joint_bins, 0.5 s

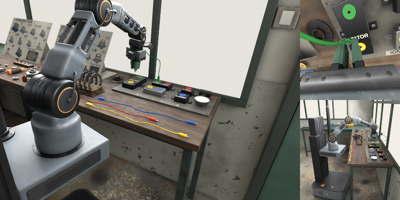R joints -16 36 77 7 58 11, 603 172 115, 14 14 -98, 4 -99 -14, 11. Torso joints 380. Base. Camera -188 -544 425, 72 54 -43, 63 -78 7

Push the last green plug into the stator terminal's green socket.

123 122 158 99 47 117 0 128 128 128 128
